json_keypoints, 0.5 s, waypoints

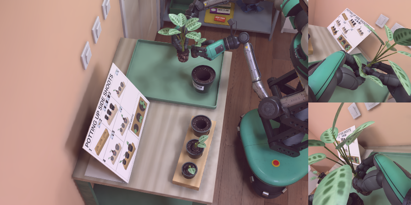R 611 -148 186, -4 93 -37, 100 4 0, 7, tips 15 35 125, 24 58 125, 6 58 125, -10 43 55, -22 42 51. L 554 -135 191, 69 -60 -41, -66 -75 -1, 3, tips 15 -36 124, 24 -53 125, 6 -54 125, -10 -41 57, -21 -41 52. Base. Camera 849 1100 1561, -4 -57 -82, -99 12 -3
{"right": {"points": [616.0, -259.1, 230.4, 597.6, -148.5, 185.6, 625.0, -147.4, 185.5], "thumb": [15.3, 35.3, 124.5], "index": [23.6, 57.8, 125.1], "middle": [6.1, 57.6, 125.3], "ring": [-9.8, 43.2, 55.5], "little": [-21.7, 41.9, 51.0]}, "left": {"points": [471.5, -63.1, 240.5, 546.5, -143.2, 190.7, 561.4, -126.2, 190.9], "thumb": [15.0, -35.9, 123.7], "index": [23.8, -52.5, 125.4], "middle": [5.6, -54.2, 125.2], "ring": [-9.9, -41.2, 57.2], "little": [-21.5, -40.6, 51.9]}, "base": [0.0, 0.0, 0.000]}

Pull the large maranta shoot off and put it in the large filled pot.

{"right": {"points": [615.9, -259.1, 230.8, 601.1, -148.3, 186.0, 621.1, -147.5, 186.0], "thumb": [16.9, 54.8, 117.4], "index": [21.5, 48.2, 122.2], "middle": [5.3, 48.2, 120.6], "ring": [-9.9, 43.5, 55.3], "little": [-21.0, 41.1, 51.5]}, "left": {"points": [443.1, -34.9, 267.9, 524.1, -108.8, 218.1, 536.2, -92.9, 218.3], "thumb": [16.0, -51.9, 117.7], "index": [22.1, -44.3, 122.3], "middle": [5.3, -46.0, 121.3], "ring": [-10.4, -41.7, 56.8], "little": [-21.5, -41.8, 50.7]}}
